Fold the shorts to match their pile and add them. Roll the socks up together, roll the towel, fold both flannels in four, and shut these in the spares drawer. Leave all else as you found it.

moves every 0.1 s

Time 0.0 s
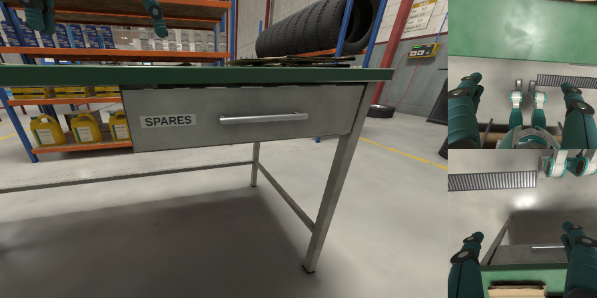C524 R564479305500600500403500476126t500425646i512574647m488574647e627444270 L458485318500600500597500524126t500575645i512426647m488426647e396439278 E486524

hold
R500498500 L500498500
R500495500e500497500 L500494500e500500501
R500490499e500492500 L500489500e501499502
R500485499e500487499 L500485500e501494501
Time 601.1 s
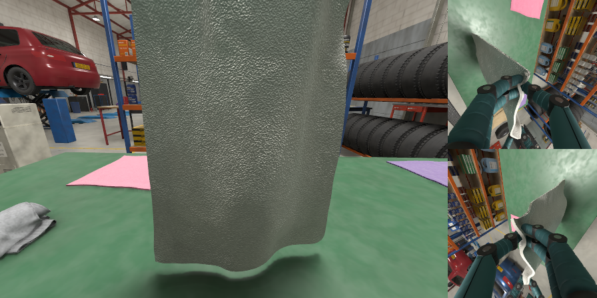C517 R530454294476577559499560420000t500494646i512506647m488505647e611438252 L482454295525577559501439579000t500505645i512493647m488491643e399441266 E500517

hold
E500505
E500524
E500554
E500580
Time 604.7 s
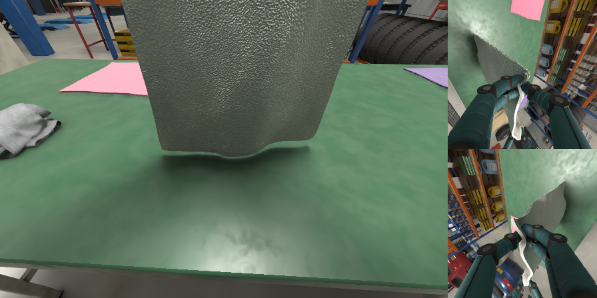C543 R530444298478578559499560420000t500494646i512506647m488505647e611426255 L481444299523578558501440580000t500505645i512493647m488491643e399430269 E500543

R502507508500501499500 L499507508500499501500
R501507509 L499507509500499501500
R501507511499500499500 L499508511
R501507512 L499508513499500500500
R500507513498501499500 L499507514498499500500
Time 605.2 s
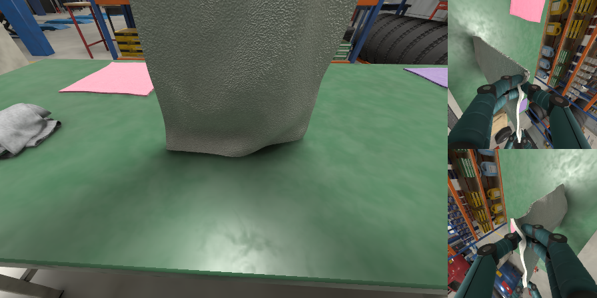C543 R531448304479579558499559419000t500494646i512506647m488505647e611429256 L480449305522579557501441581000t500505645i512493647m488491643e399433270 E500543

R500507514 L500507513498499501500
R500508513499500500500 L500508512
R501509510499500500500 L500509510499500500500
R501510506498501499500 L500509507498500500500
R500510503 L500510503498500501500
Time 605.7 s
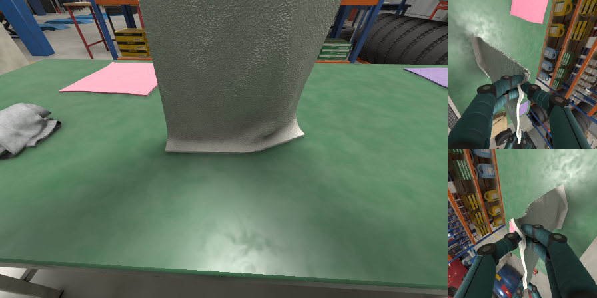C543 R531453309481581556499556417000t500494646i512506647m488505648e610431259 L480453310521581555501444583000t500505645i512493647m488491643e400436272 E500543

R499512501498500499500 L500512501498499501500
R500514500 L500513500
R500514500498500500500 L500514500498500501500
R500514500498501500500 L500515500
R500515500498501499500 L500515500498499500500
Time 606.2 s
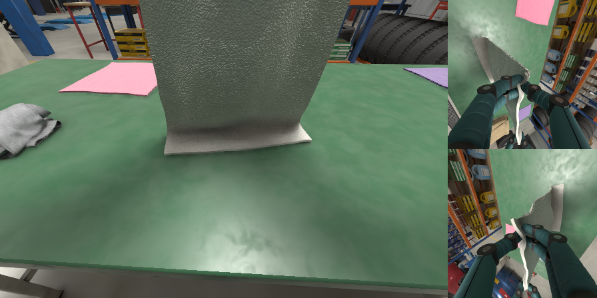C543 R531461310482583553499553415000t500494646i512506647m488505648e610434260 L480461310519583553501446584000t500505645i512493648m488491643e400439273 E500543

R500515500498500499500 L500515500498499500500
R500514500e501502500 L500514500498500501500
R500514499498500499500 L500513499
R500513499 L500513499498499501500
R500512499499501500500 L500512499
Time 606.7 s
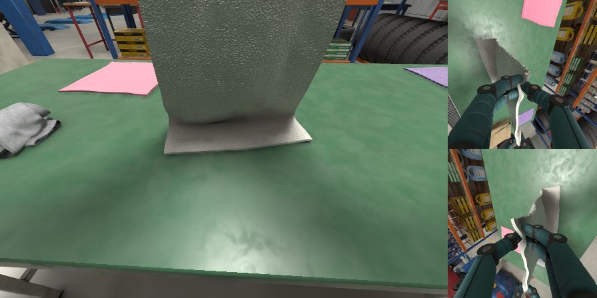C543 R531469309484585550499551414000t500494646i512506647m488505648e610436261 L480468310517585550501449586000t500505645i512493648m488491643e400442274 E500543

R500512499498501500500 L500513499499500501500
R500511499498500499500 L500512499499500501500
R500511499499500499500 L500511499
R500511498499501499500 L500510499498499500500
R500510498 L500509498
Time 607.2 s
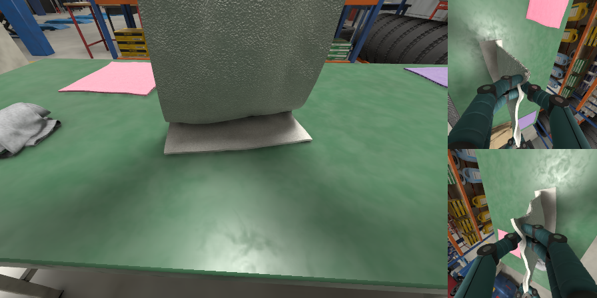C543 R531475309485586548499549413000t500494646i512506647m488505648e610438262 L480475309516586548501452587000t500505645i512493648m488491643e400445275 E500543

R500508499499500499500 L500508498499500501500
R500505499 L500505499
hold
hold
L500500500
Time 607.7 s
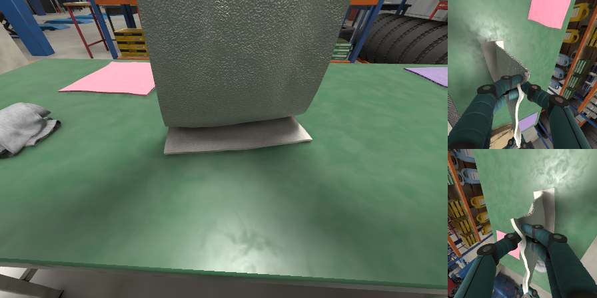C543 R531477308486587548499548412000t500494646i512506647m488505648e610439263 L480477309515587547501452588000t500505645i512493648m488491643e400446275 E500543

hold
hold
hold
hold
hold
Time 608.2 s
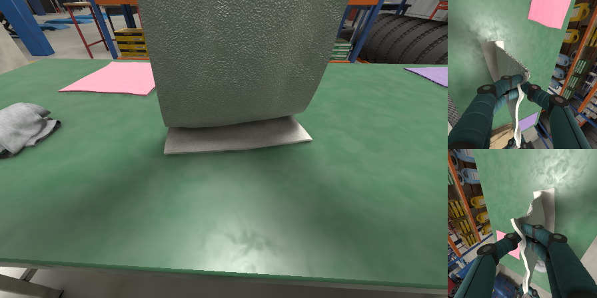C543 R531477308486587548499548412000t500494646i512506647m488505648e610439263 L480477309516587547501452588000t500505645i512493648m488491643e400446275 E500543

hold
hold
hold
hold
hold
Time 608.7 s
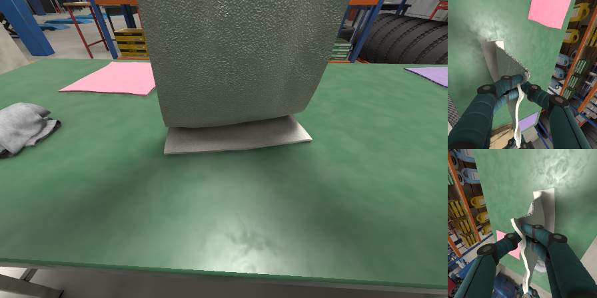C543 R531477308486587548499548412000t500494646i512506647m488505648e610439263 L480477309516587547501452588000t500505645i512493648m488491643e400446275 E500543

hold
hold
hold
R500492498500500501500 L500492498
R500484495501500501500 L500484495501500499500e499489496
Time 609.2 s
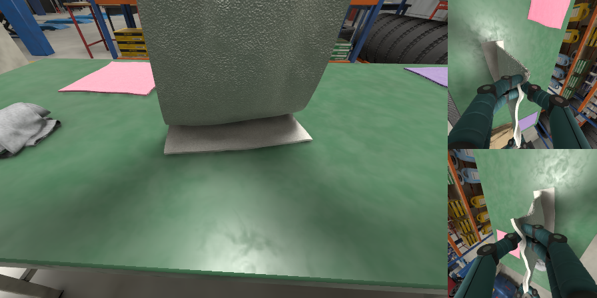C543 R531474308485586548499548412000t500494646i512506647m488505648e610439262 L480474308516587547501452588000t500505645i512493648m488491643e400446275 E500543

R500479493502499501500 L500479493502501499500
R500477492502499501500 L499478492502501499500
R501476493502499501500 L499477493502500499500
R500475493502499501500 L500474493502501499500
R500474492502499501500 L500473492502501499500
